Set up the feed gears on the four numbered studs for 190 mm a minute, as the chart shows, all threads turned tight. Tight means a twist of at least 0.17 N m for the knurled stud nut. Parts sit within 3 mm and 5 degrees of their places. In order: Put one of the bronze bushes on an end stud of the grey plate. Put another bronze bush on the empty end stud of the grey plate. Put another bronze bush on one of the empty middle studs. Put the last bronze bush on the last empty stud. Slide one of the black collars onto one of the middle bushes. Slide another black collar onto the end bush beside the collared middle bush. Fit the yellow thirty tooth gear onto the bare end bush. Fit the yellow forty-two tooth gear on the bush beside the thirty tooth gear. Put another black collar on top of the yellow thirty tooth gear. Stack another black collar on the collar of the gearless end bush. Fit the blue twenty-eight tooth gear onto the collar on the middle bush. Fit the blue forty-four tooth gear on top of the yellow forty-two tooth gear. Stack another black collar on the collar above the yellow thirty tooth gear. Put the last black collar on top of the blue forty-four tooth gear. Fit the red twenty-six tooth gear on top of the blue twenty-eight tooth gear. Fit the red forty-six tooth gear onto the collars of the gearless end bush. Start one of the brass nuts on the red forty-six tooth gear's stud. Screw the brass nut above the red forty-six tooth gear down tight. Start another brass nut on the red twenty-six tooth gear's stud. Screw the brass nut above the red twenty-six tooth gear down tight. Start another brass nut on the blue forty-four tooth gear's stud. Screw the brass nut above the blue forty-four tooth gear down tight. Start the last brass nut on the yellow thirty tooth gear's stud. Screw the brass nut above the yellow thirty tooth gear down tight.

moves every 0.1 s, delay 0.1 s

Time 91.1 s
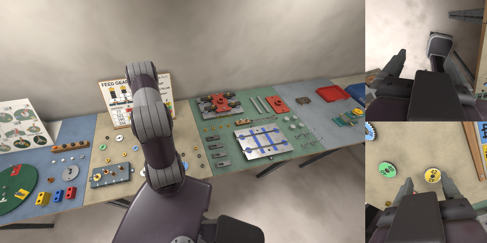C554 R465692365499600500523501597068e470569341 L379649196501600500531500595094e423537194 E428554

R511504504
hold
hold
hold
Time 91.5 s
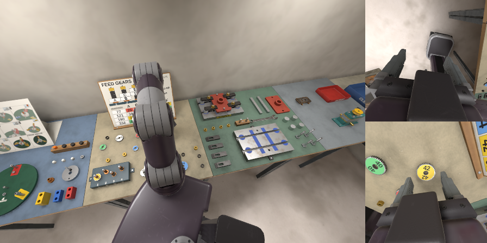C554 R469694367500600500523500597068e474571344 L379649196501600500531500595094e423537194 E428554

hold
hold
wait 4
R500514498500497500500
R500527498500494500500
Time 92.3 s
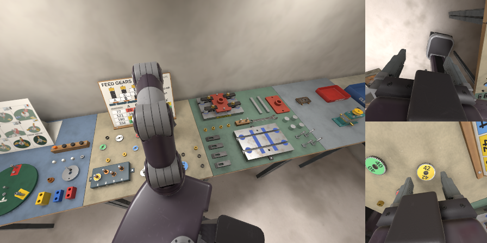C554 R470694367500600500523500597068e474571344 L379649196501600500531500595094e423537195 E428554

R501525499
R501514500500498500500
R501505499
R500501498
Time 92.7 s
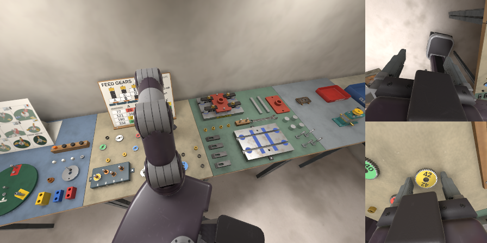C554 R470703367500600500518500598068e473579347 L379649196501600500531500595094e423537194 E428554

hold
R500499499500500500460
R501499500500500500460
R501499500500500500460
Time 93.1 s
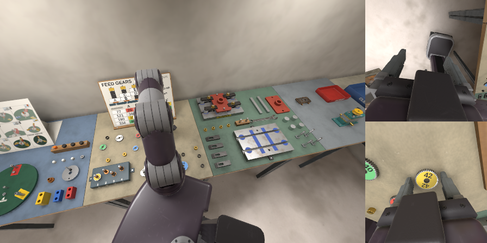C554 R469704367500600500517500598054e473580348 L379649196501600500531500595094e423537195 E428554

R501499499500500501490
R501499499500500501490
R501500499500500500490
hold
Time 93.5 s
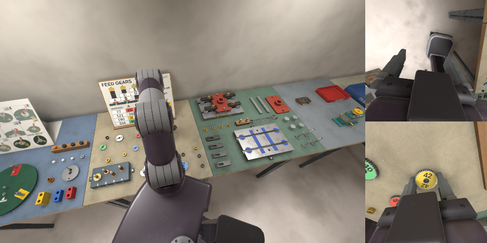C554 R469704367500600500517500598051e473580348 L379649196501600500531500595094e423537194 E428554

hold
hold
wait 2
R490495493500498500500
R478490486500495500500
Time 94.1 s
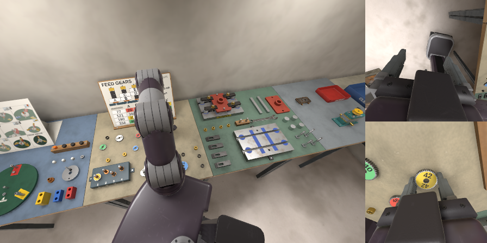C554 R470704367500600500517500598051e473580348 L379649196501600500531500595094e423537195 E428554

R465484479500494500500
R457480473500494500500
R454479469500494501500
R455479467500495501500
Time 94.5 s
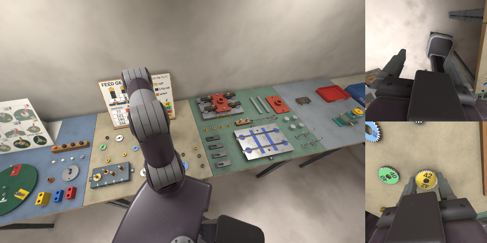C554 R456698359501600500510500599051e463574341 L379649196501600500531500595094e423537194 E428554

R456480466499495501500
R456481465499494500500
R457481464499494500500
R457481463499494501500
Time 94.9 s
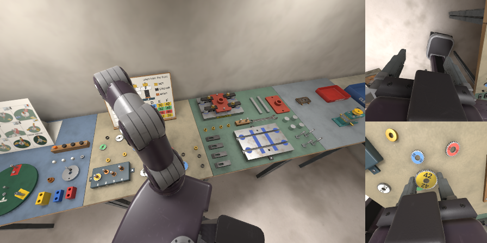C554 R440691348500600500503500600051e450567329 L379649196501600500531500595094e423537195 E428554

R458483461499494501500
R459484460499494501500
R460485459499495501500
R461486457499495501500
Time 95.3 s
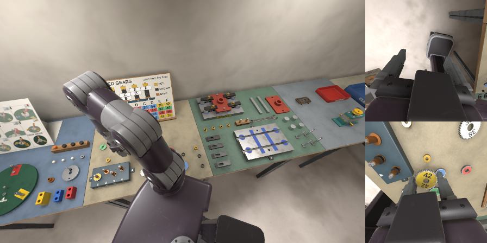C554 R420684331501600501493499600051e441562315 L380649196501600500531500595094e423537195 E428554

R462490456499494501500
R465495456499494501500
R473503465499494500500
R482510476499495500500
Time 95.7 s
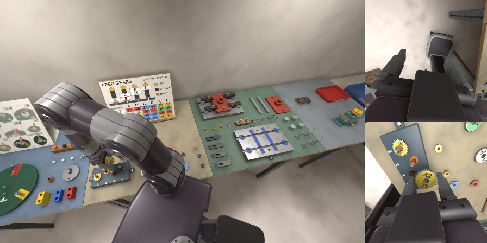C554 R404680314500600500486500599051e434561302 L380649196501600500531500595094e423537195 E428554

R491508488500497501500
R497503496
hold
hold
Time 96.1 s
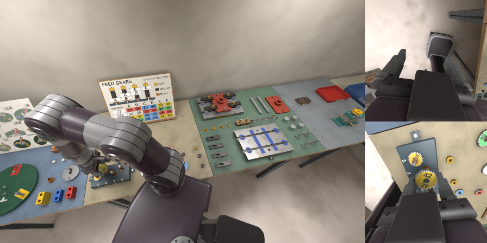C554 R399683307500600501481499598051e431565298 L380649196501600500531500595094e424537195 E428554

hold
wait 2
R501498501
hold
hold
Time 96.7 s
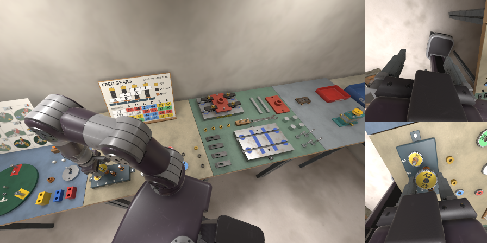C554 R399683308500600500481500598051e430565299 L380649196501600500531500595094e424537195 E428554

R501499500
hold
R501503500
R501509500
R501512500
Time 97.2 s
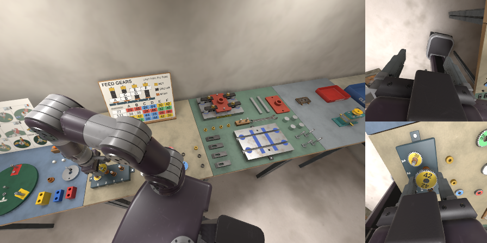C554 R399684308500600500481500598051e430565299 L380649196501600500531500595094e423537195 E428554

R501510500
R501506500
hold
hold
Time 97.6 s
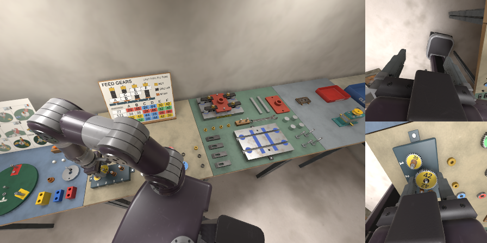C554 R399688308500600500481500598051e428569299 L380649196501600500531500595094e424537195 E428554

hold
hold
R501509500
R501519500
R501518500
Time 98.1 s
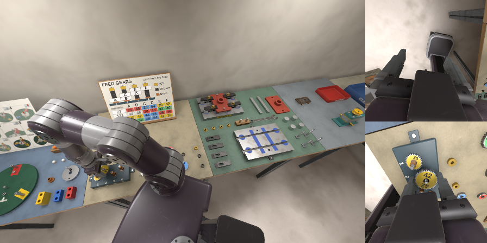C554 R398690308500600500481500598051e427570300 L380649196501600500531500595094e423537195 E428554

R501509500
hold
hold
hold
